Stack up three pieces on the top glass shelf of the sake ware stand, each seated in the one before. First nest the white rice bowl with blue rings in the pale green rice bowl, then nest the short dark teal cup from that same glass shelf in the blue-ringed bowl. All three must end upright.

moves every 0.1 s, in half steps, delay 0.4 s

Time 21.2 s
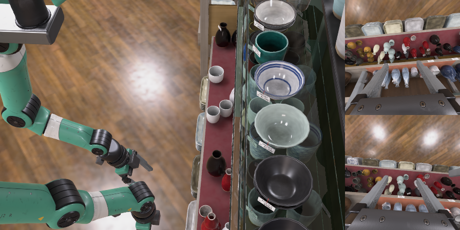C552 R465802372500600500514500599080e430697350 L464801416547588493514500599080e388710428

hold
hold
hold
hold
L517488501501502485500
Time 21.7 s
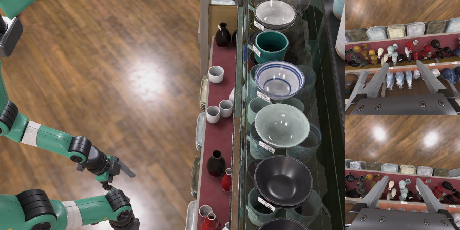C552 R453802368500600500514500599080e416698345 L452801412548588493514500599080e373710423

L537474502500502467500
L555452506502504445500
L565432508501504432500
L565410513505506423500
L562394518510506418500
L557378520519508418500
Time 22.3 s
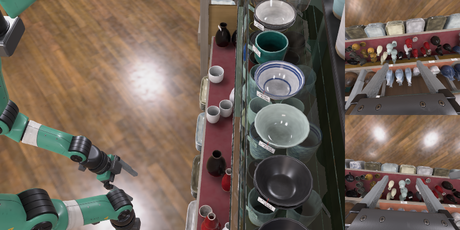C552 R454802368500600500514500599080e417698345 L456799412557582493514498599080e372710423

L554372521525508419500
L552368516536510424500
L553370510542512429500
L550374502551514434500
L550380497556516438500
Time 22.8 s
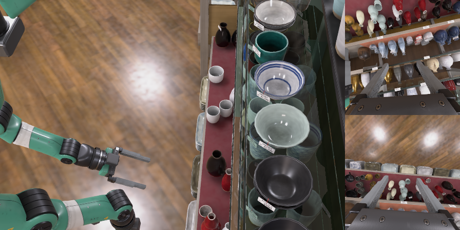C552 R454802368500600500514500599080e417698345 L469777415592538493514482597080e371709421

L548386492560516440500
L550388488560516442500
L548392487561514445500
L546394486561514445500
L543398489563514446500
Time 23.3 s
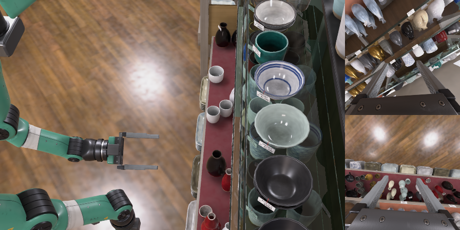C552 R454802368500600500514500599080e417698345 L480750417599491487506444583080e380711418

L542402491563514446500
L537406496563512446500
L535412497563512446500
L531416499564512449500
L530420501566514449460
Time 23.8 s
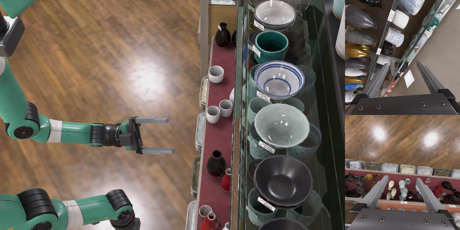C552 R454802368500600500514500599080e416698345 L490727414586463465483414549080e394712421

L528424507566514449460
L527430508566512449460
L525434512565512451460
L525436512567512452473
L527438517567512452500
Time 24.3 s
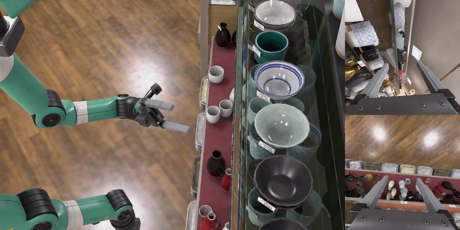C552 R454802368500600500514500599080e416698345 L497710413567456440453412512080e407710428

L527440517569512453500
L531444519568512455500
L533446520570512456500
L538446522569512457500
L541446521569510457500
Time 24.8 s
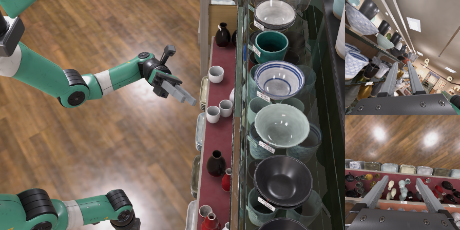C552 R454802368500600500514500599080e416698345 L503694416544475414421443476026e427700442

L547444522571510458500
L551446519572508456500
L557446520572508459500
L561452516573508462500
L567460512574508464500
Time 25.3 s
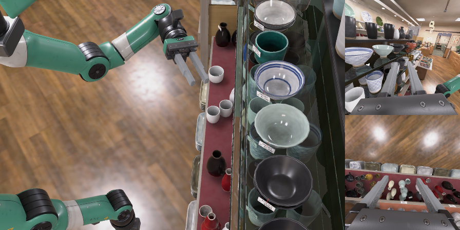C552 R454802368500600500514500599080e416698345 L511682421533511406407489465026e442685451

L569470508577510468500
L568484506579510473500
L564496504578512480500
L556508502576512485500
L544516501570512491500
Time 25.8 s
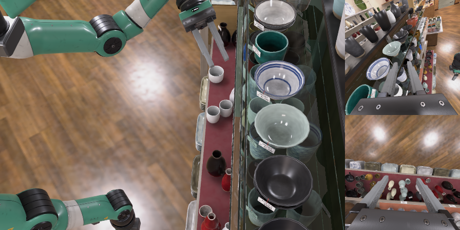C552 R454802368500600500514500599080e416698345 L524671425537550422408534479026e455665451

L530518501560510495500
L519518502547510500500
L510512502529506500500
hold
L502502501504500500500
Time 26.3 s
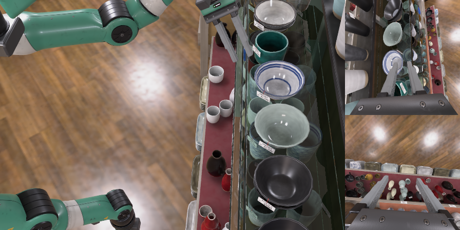C552 R454802368500600500514500599080e416698345 L536671425539579452413549509026e463652442

hold
hold
hold
hold
hold
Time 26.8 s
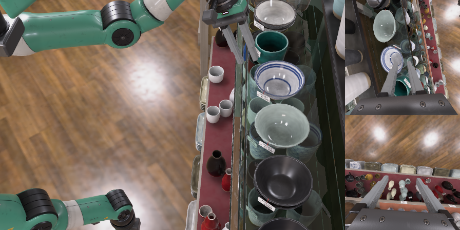C552 R454802368500600500514500599080e417698345 L539673426538587469414545524026e465649436

hold
L506512496
L512526493
L517540488
L519544489
L520544490
L519542492
L517534492
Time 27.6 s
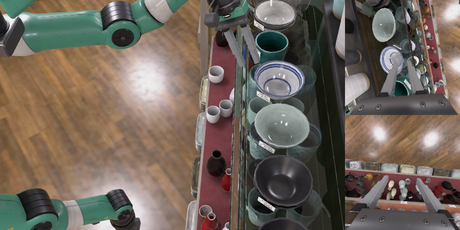C552 R454802368500600500514500599080e417698345 L540677425537587469414545524026e465649435

L513528495
L508516497
hold
hold
hold
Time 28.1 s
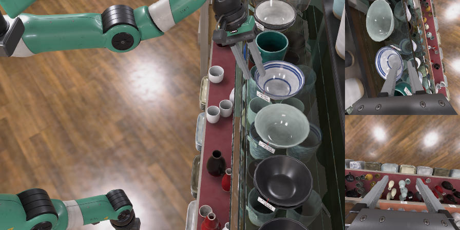C552 R454802368500600500514500599080e417698345 L544685423537587469414545524026e465650433

L500500500500500500474
hold
hold
hold
hold
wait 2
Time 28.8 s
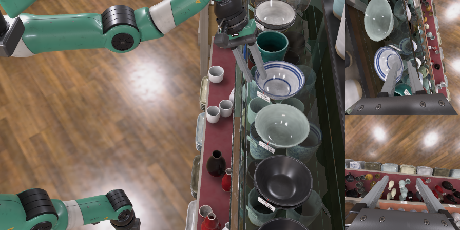C552 R454802368500600500514500599080e417698345 L545686423537587469414545524012e466650433

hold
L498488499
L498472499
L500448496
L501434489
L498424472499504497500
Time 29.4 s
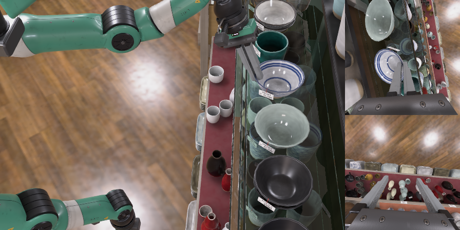C552 R454802368500600500514500599080e417698345 L545686422538587469414546524004e465650433

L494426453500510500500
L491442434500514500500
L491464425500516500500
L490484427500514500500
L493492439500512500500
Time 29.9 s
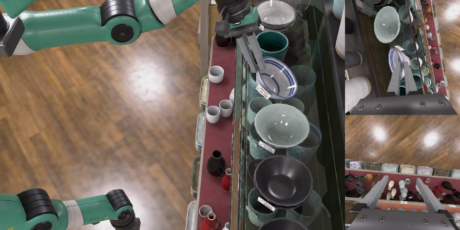C552 R454802368500600500514500599080e417698345 L545676421537587469414545524009e467643432

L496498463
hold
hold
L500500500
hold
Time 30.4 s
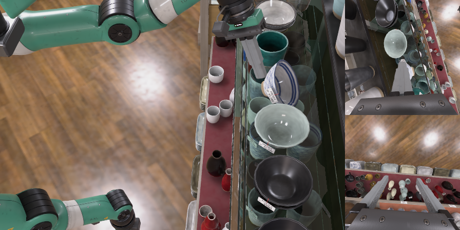C552 R454802368500600500514500599080e417698345 L543667405534587465417545534000e468637424

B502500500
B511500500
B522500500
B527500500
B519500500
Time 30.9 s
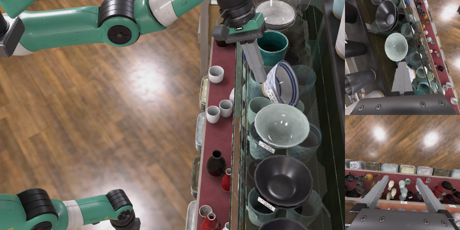C552 R454802368500600500514500599080e417698345 L543667404533587465418545534000e468637424

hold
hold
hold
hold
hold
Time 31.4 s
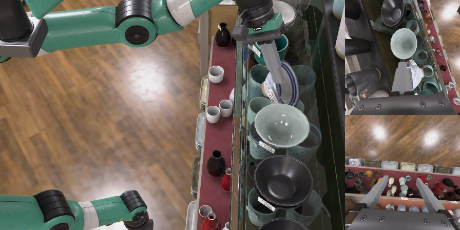C552 R463802367500600500514500599080e426698344 L552667403534587465418545534000e477637423

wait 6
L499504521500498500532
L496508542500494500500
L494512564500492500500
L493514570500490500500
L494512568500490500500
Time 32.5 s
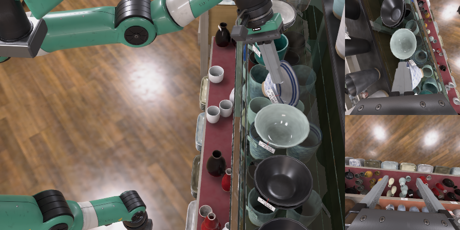C552 R462802367500600500514500599080e425698344 L551667403534587465418545534000e476637423

L495512557500492500500
L496506536
L499504517
hold
hold
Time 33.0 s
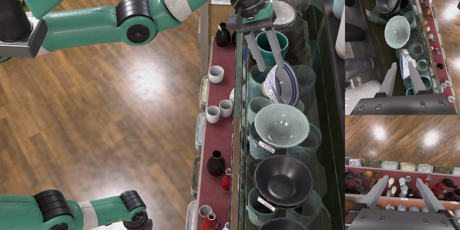C552 R462802367500600500514500599080e425698344 L550670417536587467415546528032e475642431

hold
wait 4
L505510498
L511522496500498500500
L514532493
L515534492
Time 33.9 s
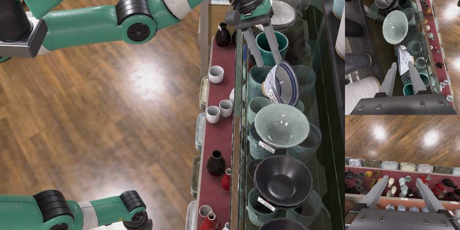C552 R462802367500600500514500599080e425698344 L550670419536587467415545528032e475643432

L514530493
L511524496
L500514500
L489506504500500500497
L479504508
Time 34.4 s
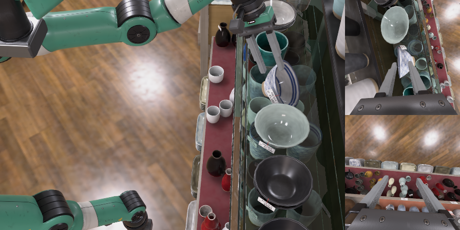C552 R462802367500600500514500599080e425698344 L552676418536587468415545527032e475643431

L473504511500500500495
L470506512
L470508512
L473510511
L473512510499500502495
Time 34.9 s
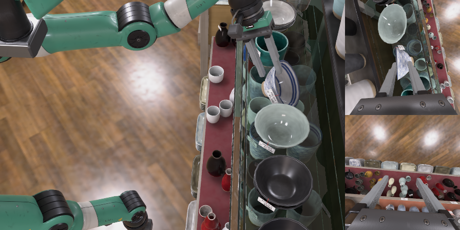C552 R462802367500600500514500599080e425698344 L551678419537587468415546527027e475647431

L476512509
L481510507
L494504504
L502500501
hold
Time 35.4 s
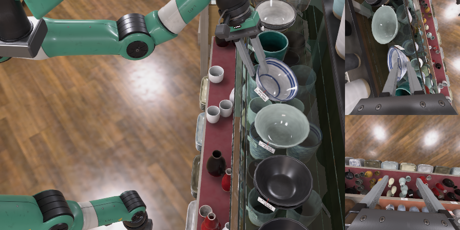C552 R462802367500600500514500599080e425698344 L545680421536587468415545527022e473656433

L503498499500500500497
L501498498500500500497
L501500498500500500497
L500500500
hold
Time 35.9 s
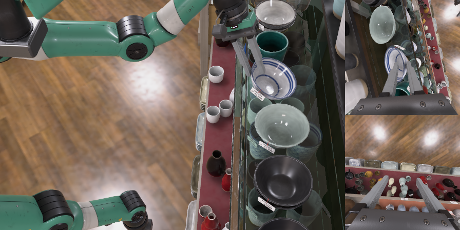C552 R462802367500600500514500599080e425698344 L544681422536587467415545527022e472658433

hold
L500500500500500500481
hold
hold
hold
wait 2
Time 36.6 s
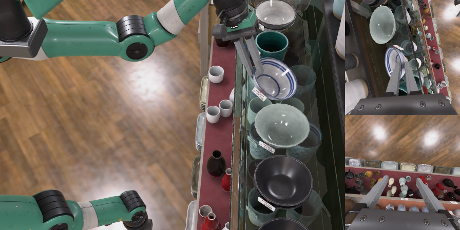C552 R462802367500600500514500599080e425698344 L544681422536587467415545527005e472658433

hold
hold
L502496501
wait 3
L504490500
L510480498
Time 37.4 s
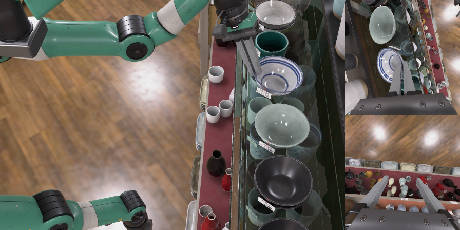C552 R462802367500600500514500599080e425698344 L544681422536588468415545527004e472657433

L515470496
L518462495
L521456497
L524454496
L521458497
L520462496
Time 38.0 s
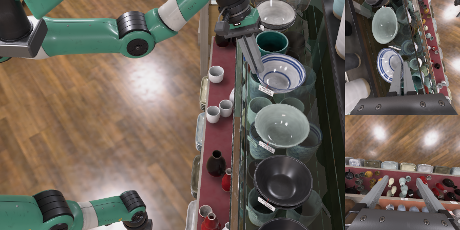C552 R462802367500600500514500599080e425698344 L545678422535588468415544527004e473654433

L512474499
hold
hold
hold
hold
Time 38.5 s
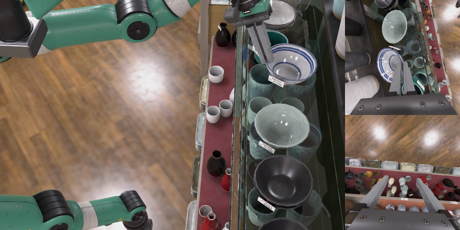C552 R462802367500600500514500599080e425698344 L549669421535588468415544527004e475641432

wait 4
L495500482501504498500
L491498463499508497500
L484500440499514497500
L480500426499520497500
L475500413499528497500
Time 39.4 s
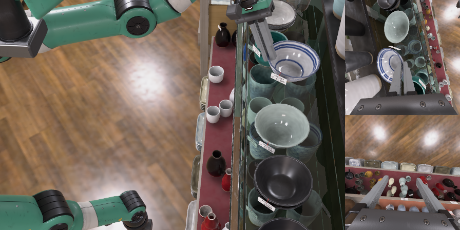C552 R462802367500600500514500599080e425698344 L550668420536588468415545527004e475639432

L473502403499534497500
L474514401498536499500
L477530409498534499500
L485544438498526499500
L492548465499516497500
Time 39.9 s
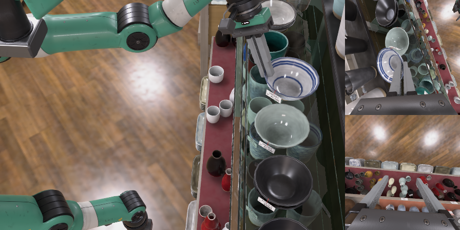C552 R462802367500600500514500599080e425698344 L546668406533587463420546538004e476644427

L499544488
L499536497
L500526500
L502518501
L502510501
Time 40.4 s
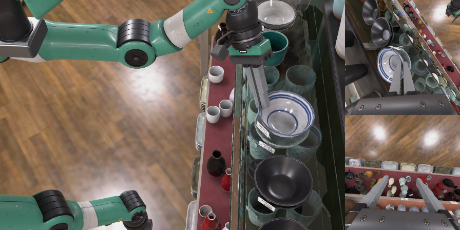C552 R462802367500600500514500599080e425698344 L542675391525586456430547553004e475649419

L502506501500500500510
L499506502500500500509
hold
hold
hold
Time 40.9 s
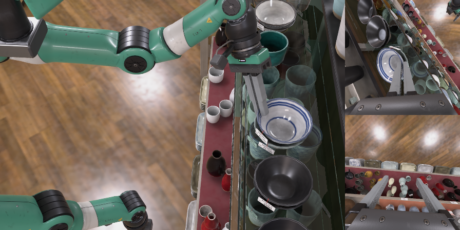C552 R462802367500600500514500599080e425698344 L542680391525586456430548554004e474654419

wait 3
L496488503
L491476509
L491464520497494501500
L489460532494484504513
L497466547485468508500
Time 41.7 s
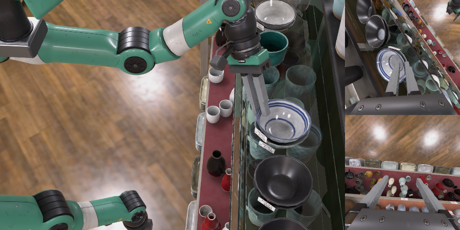C552 R462802367500600500514500599080e425698344 L542681391525586456430547554013e474654419

L508476559477454511500
L514488564472446513500
L517492561472442513500
L516494559472442513500
L518496555473440511500
